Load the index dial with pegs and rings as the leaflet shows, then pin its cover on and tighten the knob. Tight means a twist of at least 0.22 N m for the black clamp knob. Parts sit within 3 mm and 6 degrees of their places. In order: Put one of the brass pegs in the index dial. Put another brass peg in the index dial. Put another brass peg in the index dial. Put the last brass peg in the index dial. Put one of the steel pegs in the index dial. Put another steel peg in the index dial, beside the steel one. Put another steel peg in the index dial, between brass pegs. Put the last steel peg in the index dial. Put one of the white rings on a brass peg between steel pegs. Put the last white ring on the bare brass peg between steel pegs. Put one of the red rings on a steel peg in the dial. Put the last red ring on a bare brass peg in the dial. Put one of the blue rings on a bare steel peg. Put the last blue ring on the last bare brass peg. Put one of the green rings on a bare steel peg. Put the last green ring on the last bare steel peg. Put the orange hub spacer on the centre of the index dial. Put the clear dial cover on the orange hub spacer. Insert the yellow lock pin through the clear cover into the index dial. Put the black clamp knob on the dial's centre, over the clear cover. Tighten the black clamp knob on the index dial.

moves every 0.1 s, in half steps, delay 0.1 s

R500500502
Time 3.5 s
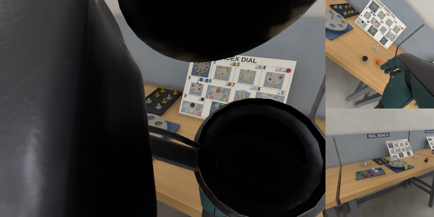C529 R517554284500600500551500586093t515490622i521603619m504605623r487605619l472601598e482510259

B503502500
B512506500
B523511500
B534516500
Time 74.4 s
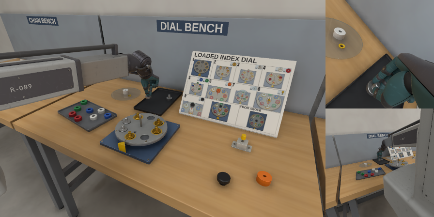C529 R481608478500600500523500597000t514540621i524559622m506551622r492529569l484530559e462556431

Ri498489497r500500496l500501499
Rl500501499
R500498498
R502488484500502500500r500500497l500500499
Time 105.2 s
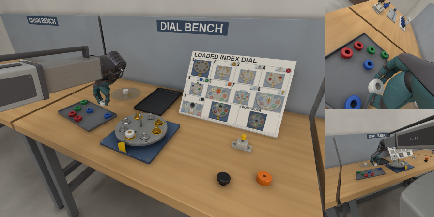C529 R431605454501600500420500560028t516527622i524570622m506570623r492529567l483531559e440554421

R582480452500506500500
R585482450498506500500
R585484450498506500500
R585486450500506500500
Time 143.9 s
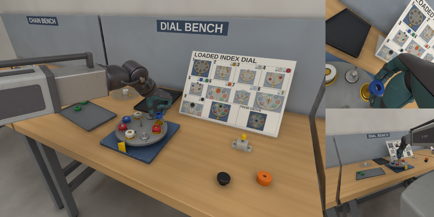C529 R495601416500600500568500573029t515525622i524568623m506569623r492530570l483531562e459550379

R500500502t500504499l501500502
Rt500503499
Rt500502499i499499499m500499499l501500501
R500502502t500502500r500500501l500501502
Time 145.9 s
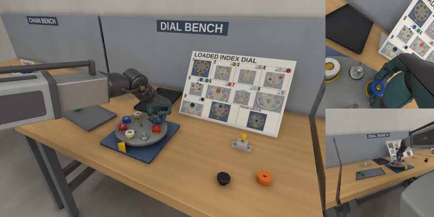C529 R494608417500600500569500573029t515524622i524569623m506569623r491530573l482531566e458555379

Rt501507498i499497499r500499496l501500497
Rt500505499m500497499
Rt500504499l501500499
Rt500503499i500499500m500499499r500500499
Rt500501500m500499500r500500501l500500501
R500498500t501500500i500501500m500500501
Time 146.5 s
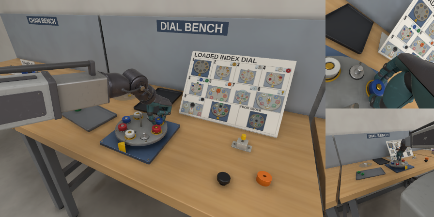C529 R494608416500600500569500573029t515525622i523568623m506569623r492530571l483531563e458556379

Rt500499500m500501500
Ri500501500m500501500
R502500502t500499500i500501500m500501500
Rt500497500i500503500m500503500
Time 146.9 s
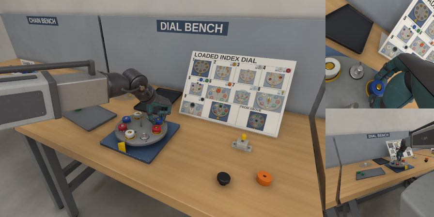C529 R494608416500600500569500573031t515524622i524570623m506571623r492530572l482531564e458555379

Rt500496500i500505500m500505500r500501502l500500502
Rt500497500r500501503
Rl500501502
Rr499501503l500501505
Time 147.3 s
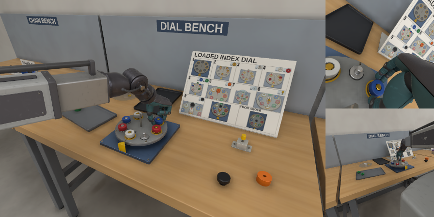C529 R494608416500600500569500573039t515520622i524574623m506575623r492530574l482531565e458555379

Rr499501503
Rl500501502
Rr500500501l500501502
hold
R500486500
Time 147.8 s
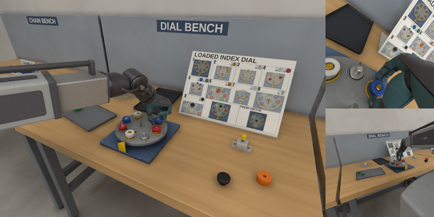C529 R494608416500600500569500573040t515520622i524575623m506576623r491531578l482532569e458555379

R500460502
R491446511t500499500i500501500
R475450525
R453464543
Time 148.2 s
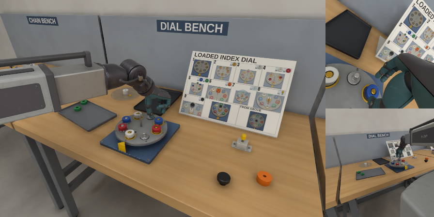C529 R492599418500600500569500573041t515520622i524575623m506576623r491531578l482533570e457549379

R431478558
R417488567
R411498566
R408504561
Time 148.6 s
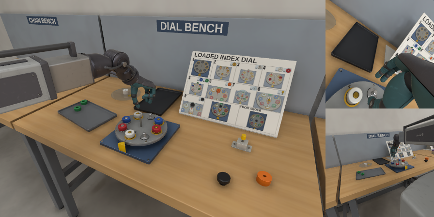C529 R479595429500600500569500573041t515519622i524576623m506576623r491531578l482533570e445545389

R406506559
R407508555
R405510553
R405512551
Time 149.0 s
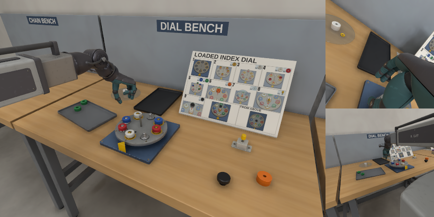C529 R456596443501600500569500573041t515519622i524576623m506576623r491531578l482533570e428546399

R403514549
R402514547
R400516544
R400518540
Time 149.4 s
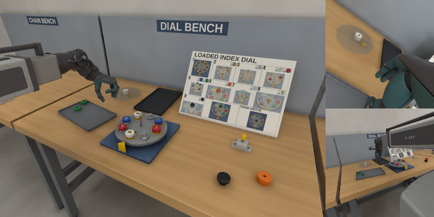C529 R434599453501600500569500573041t515519622i524576623m506576623r491531578l482533570e410548407

R401518538
R399518534
R399520532
R400524528
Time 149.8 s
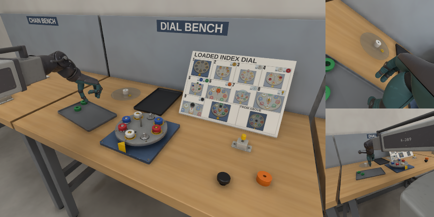C529 R412603461501600500569499572041t515519622i524576623m506576623r491531578l482533570e392551414

R404524525
R423526519
R452528510
R479522504
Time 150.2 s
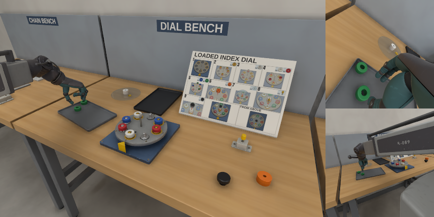C529 R394608466501600500569499572041t515519622i524576623m506576623r491531578l482533570e375555418

R494510501
hold
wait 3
R504500498
hold
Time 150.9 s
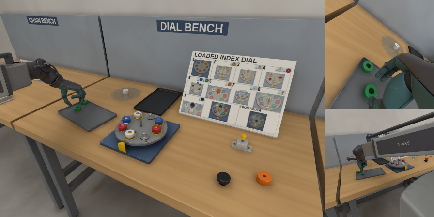C529 R391611466500600500569500573041t515519622i524576623m506576623r491531578l482533570e373558419

hold
R504500500
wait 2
R502508498
R502518498
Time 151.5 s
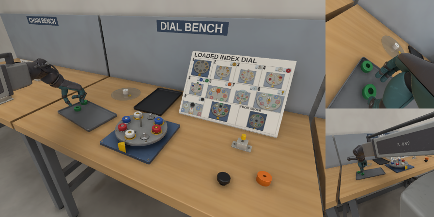C529 R392611466500600500569500573041t515519622i524576623m506576623r491531578l482533570e373558419

R502526500
R502528500500500502500
R502524500
R502520498
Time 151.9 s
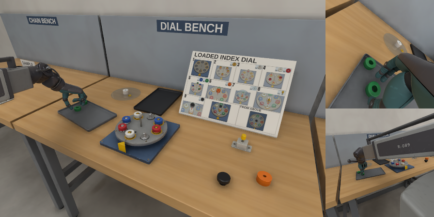C529 R392615466500600500569500573041t515519622i524576623m506576623r491531578l482533570e373562419

hold
R502502500
Rt500502500i500499500m500497499
Rt500505500i500496500m500494499
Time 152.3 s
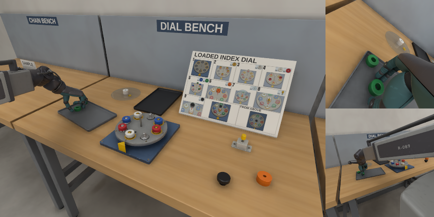C529 R392619466500600500569500573041t515519622i524576623m506576623r491531578l482533570e373564419

Rt500505500m500494500
Rt500505500i500496500
Rt500501500i500500501m499500500
Rt500505499i500498500m500498499r500499497l501499499
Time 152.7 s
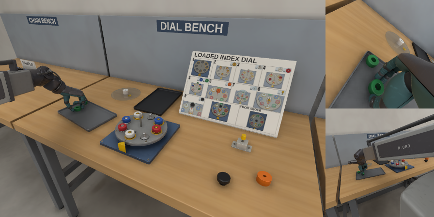C529 R392619466500600500569500573031t515524622i524571623m506570623r491531578l482533570e373564419

R502498500t500506499m500497499r500499496l501499496
R502482500t500507498i500495499m500495499r500499496
R502464500t500505499i500497499r500499496l501499496
R502458500r500499496l501500496
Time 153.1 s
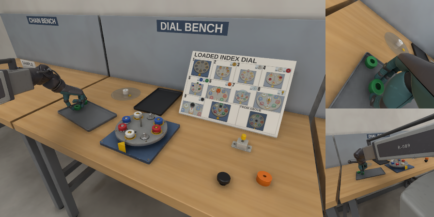C529 R392616466500600500569500573028t515526622i524570623m506569623r491530575l482531566e373563419

R502464500r500499496l501500497
R502478500t500506499r500499496l501500498
Rr500500496
hold
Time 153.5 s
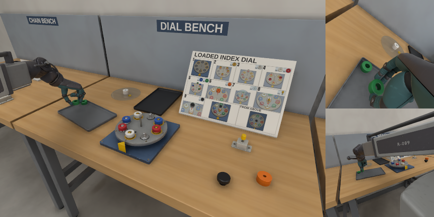C529 R391610466500600500569500573028t515526622i524570622m506569623r492529571l483531562e373557419

Rt501506498r500500497l501500500
R506498499r500500497l501500500
R521490492500502500500t501507498r500500497l501500499
R540482485500504500500r500500497
R566480474500508500500m500495499r500500497
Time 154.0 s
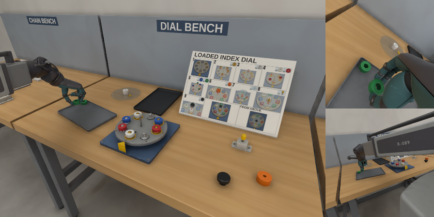C529 R393609465500600500569500572028t516526622i524570623m506569623r492529569l483531561e374556418

R589482464500510500500i499497500
R600484460500512500500r500500497
R604486458500512500500l501500500
R604486458500512498500
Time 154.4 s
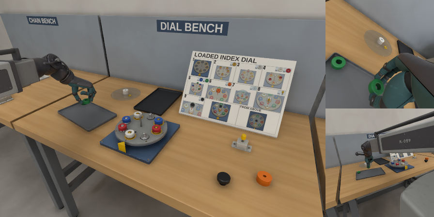C529 R410605458499600500574501567028t516526622i523570623m506569623r492529568l483531560e387553413

R604488458500512498500
R604488458498512498500
R604490458498512500500t499506499i500498500l500500501
R602490458500514500500m500496499r499500499l500500502
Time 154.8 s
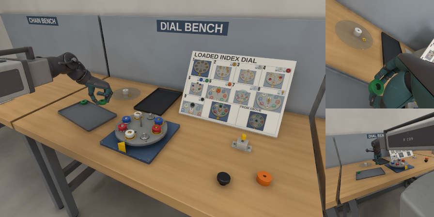C529 R433602449500600500580500561028t516526622i523570623m506569623r492529567l484531559e404550406

R604490458500514498500t499505499r499500500
R604490458498512498500t500504499i500499500m500497499r499501501l500500503
R604492460498512498500r500501502l501500503
R602494460500512498500t500502500r500501502l501501504
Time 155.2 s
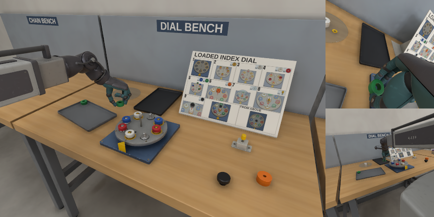C529 R455600440499600500585501553029t515526622i524570623m506569623r492529568l483531560e421548401

R602494458500512500500i500500499m500498499r500500503l500501504
R600496460500512500500t500502500r500500503l500501504
R591502463500512498500l500500504
R564512473498508498500t501505498i500498500m500497499
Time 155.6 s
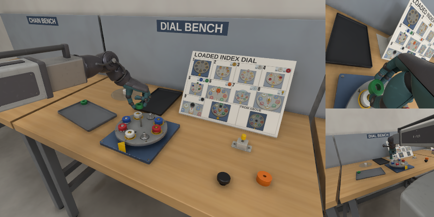C529 R477599431499600500589501545030t515525622i524570623m506569623r492530572l483531564e438547396

R536520486498506498500t501508498i500497500m500496499r500500498l501500500
R515514496t501508498r500499496l501500497
Ri499497500m500495499
Rr500499496l501500497
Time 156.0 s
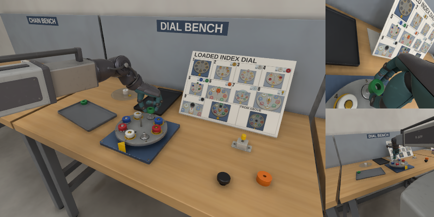C529 R486601427500600500591500541028t515526622i524570623m506569623r492530573l483531565e446550394

Rr500499496l501500497
Rt500506499
Rt500505499i500498500m500496499r499500497
Rt500504499m500497499r499501499l500500501
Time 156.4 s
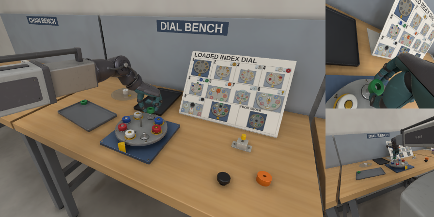C529 R486601427500600500591500541028t516526622i523570623m506569623r492529568l483531560e445550394

R500500502t500503499i500499500m500498499r499501501l500500503
Rr500501502l500500504
Rt500502500r500501503l501501505
Ri500500499m500499500r500501503
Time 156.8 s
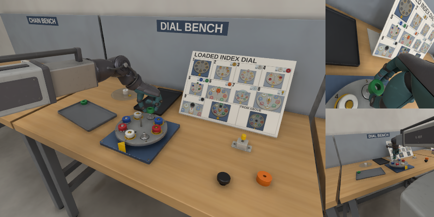C529 R486601427500600500591500541029t515525622i523570623m506569623r492529569l483531561e445550394

Rl500501504
R500502500r500500501
R500506502t500506498i500498500m500497499l500500501
R502508502t500508498i500497500m500495498r500499497l501500498
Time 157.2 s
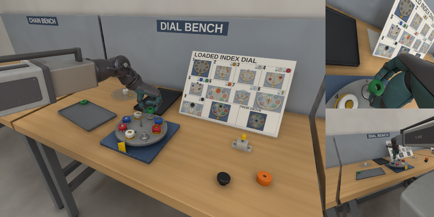C529 R486601427500600500591500541030t515525622i524570622m506569623r492530574l482532566e445550394

R502512500i500496500r500499496l501500496
R502516500r500499496
R500520500r500499496l501500497
R500520500m500496499r500499496l501500498
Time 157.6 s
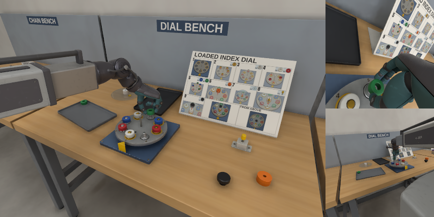C529 R486604427500600500591500541028t515526622i524569623m506569623r492529571l483531563e445552394

R502518500
R502512502t500505499i499498500r500501498
R500506502m500497499l501500501
R500502500t500504499i500499500r499501500l501500502
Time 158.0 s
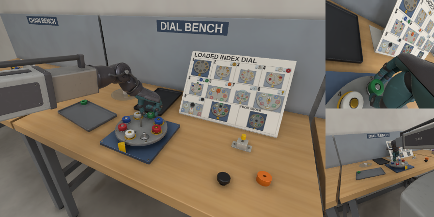C529 R486608427500600500591500541028t515526622i524569623m506569623r492529568l483531560e445555395

Rt500503499r499500501l500500503
Rm500498500r499500502l500500504
Rt500501500i500499500m500499500r500500501l500500501
Ri499500500m500500499r501500498l501500498
R502498500t500499500i500501500m500501500l501500498
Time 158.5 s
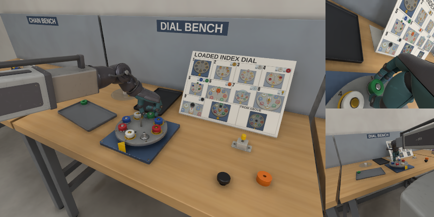C529 R486608427500600500591500541029t515525622i524570623m506569623r492530571l482531563e445555394

Ri500501500r500500498
Rt500499500i500502500m500501500
Rt500499500m500502500
Rt500496500i500505500m500505500
Ri500504500m500504500r500500503l500500504
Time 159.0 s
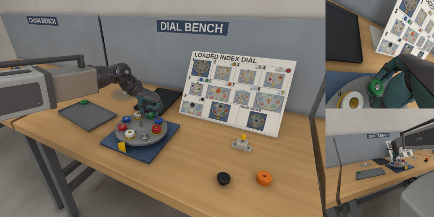C529 R486608427500600500591500541033t515524622i524572623m506571623r492529569l483531561e445555394

Rr499501507l500500505
Rl500500505
R500488502r499502504l500500504
R498466502i500499500r500501503l500500504
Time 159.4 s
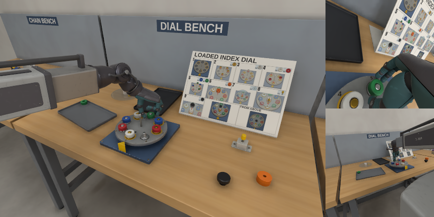C529 R486608427500600500591500541040t515520622i524576623m506575623r492530573l483531564e445555394

R482456512500506500500t500499500i500501500m500501500l500501502
R454464531500516500500l500501502
R428478546500526502500i500501500l500501502
R415488554500532502500l500501502
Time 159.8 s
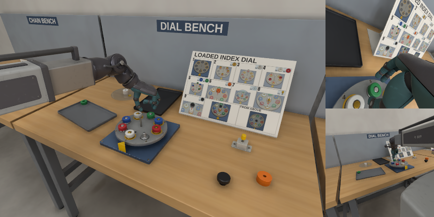C529 R481600430500600500593500536041t515520622i524576623m506576623r492531578l482531568e440549398

R408496557500534500500l500501502
R406500559500534500500
R406504559498534502500
R408508559498534502500
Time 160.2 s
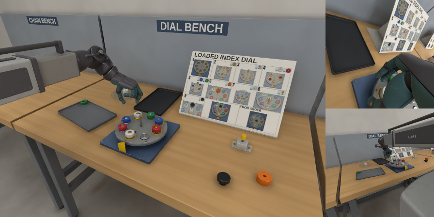C529 R464598440500600500599500514042t515519622i524576623m506576623r492531578l482532570e422547413

R406510559500536502500
R406510557500536502500
R408512559500534502500
R408512559498534502500
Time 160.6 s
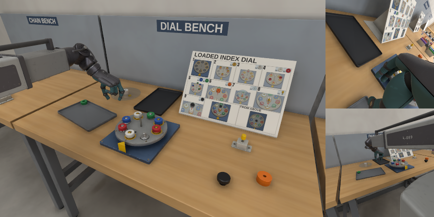C529 R443599453500600501599500487042t515519622i524576623m506576623r492531578l482532570e405549431

R408514557498534502500
R408516557500534502500
R408516559500534504500
R408518559500534504500
